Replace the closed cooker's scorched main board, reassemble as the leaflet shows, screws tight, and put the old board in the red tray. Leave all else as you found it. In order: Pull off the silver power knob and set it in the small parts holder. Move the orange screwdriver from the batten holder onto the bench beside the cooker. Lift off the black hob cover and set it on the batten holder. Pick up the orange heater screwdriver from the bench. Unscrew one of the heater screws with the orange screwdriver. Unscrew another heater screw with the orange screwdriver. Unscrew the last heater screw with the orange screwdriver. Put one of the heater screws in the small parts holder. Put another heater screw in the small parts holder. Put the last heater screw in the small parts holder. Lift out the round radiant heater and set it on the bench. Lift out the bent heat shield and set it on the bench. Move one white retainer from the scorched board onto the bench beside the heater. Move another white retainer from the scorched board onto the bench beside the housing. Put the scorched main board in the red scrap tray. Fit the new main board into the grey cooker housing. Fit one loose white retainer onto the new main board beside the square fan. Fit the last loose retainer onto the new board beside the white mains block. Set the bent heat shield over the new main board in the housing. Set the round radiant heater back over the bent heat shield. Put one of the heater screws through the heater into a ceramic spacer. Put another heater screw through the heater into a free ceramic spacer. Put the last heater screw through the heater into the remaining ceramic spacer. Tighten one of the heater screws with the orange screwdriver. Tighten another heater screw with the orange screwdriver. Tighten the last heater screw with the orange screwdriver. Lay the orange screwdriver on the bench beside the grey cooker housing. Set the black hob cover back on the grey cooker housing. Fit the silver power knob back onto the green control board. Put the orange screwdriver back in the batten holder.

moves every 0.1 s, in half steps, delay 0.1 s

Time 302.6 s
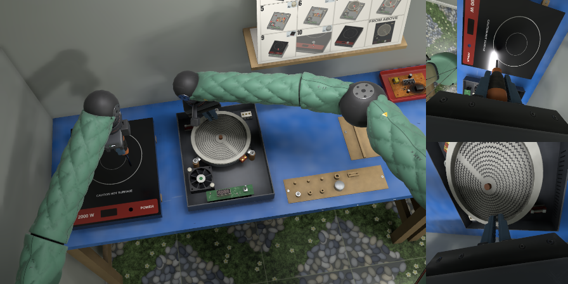C563 R490829444531595505406531486008e591746400 L424793399500600500486500599029e396753276

Re455452487
Re453454483
Re448462481
Re446464478
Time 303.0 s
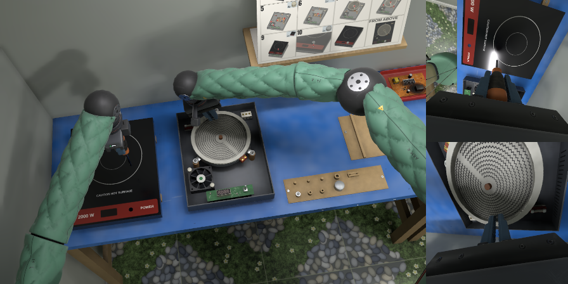C563 R490829444530595505406531486008e587732400 L424793399500600500486500599029e396753276

Re445470476
Re447472475
Re452486475 Le505506513
hold
